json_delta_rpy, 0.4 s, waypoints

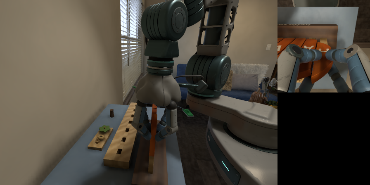R 361 66 185, 3 0 -100, 74 67 2, 18, tips 0 -18 155, 18 0 156, 0 19 156, -18 0 156. Base. Camera 374 371 405, 9 -94 -34, -100 -10 1

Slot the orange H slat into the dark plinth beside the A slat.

{"arm": {"position": {"x": 0.2, "y": 0.4, "z": -9.5}, "grip": 0.02, "thumb": {"thumb_x": 0.0, "thumb_y": 19.1, "thumb_z": -11.0}, "index": {"index_x": -32.0, "index_y": -2.0, "index_z": -22.0}, "middle": {"middle_x": -2.0, "middle_y": -32.0, "middle_z": -22.0}, "ring": {"ring_x": 34.0, "ring_y": -2.0, "ring_z": -25.0}}, "base": {"forward": 0.2, "left": 0.0, "turn_left": 0.0}}
